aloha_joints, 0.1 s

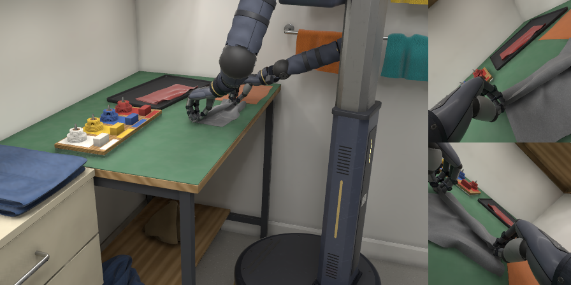R joints -25 7 -17 93 -33 -5 33, 384 -107 22, 42 11 -90, 87 24 44, 0, tips 13 37 126, 21 51 126, 4 50 126, -13 47 122, -28 49 109. L joints 3 32 -62 98 -36 -53 84, 390 117 25, 23 -1 -97, -97 6 -23, 0, tips 15 -43 122, 21 -56 125, 4 -54 124, -13 -53 122, -28 -54 109. Torso joints 896. Base. Camera -512 1481 596, 49 -79 -38, -85 -53 0
[0.055, 0.561, -1.090, 1.710, -0.625, -0.917, 1.461, 0.00, 0.015, -0.043, 0.122, 0.021, -0.056, 0.125, 0.004, -0.054, 0.124, -0.013, -0.053, 0.122, -0.028, -0.054, 0.109, -0.428, 0.117, -0.294, 1.619, -0.568, -0.096, 0.569, 0.00, 0.013, 0.037, 0.126, 0.021, 0.051, 0.126, 0.004, 0.050, 0.126, -0.013, 0.047, 0.122, -0.028, 0.049, 0.109, 0.896, 0.000, 0.000, 0.000]

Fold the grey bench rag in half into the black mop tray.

[0.051, 0.558, -1.091, 1.705, -0.633, -0.915, 1.466, 0.00, 0.016, -0.050, 0.120, 0.020, -0.051, 0.123, 0.004, -0.053, 0.123, -0.013, -0.053, 0.122, -0.027, -0.055, 0.109, -0.433, 0.116, -0.291, 1.619, -0.569, -0.091, 0.568, 0.00, 0.017, 0.058, 0.118, 0.020, 0.039, 0.121, 0.005, 0.043, 0.123, -0.013, 0.047, 0.122, -0.028, 0.050, 0.109, 0.896, 0.000, 0.000, 0.000]
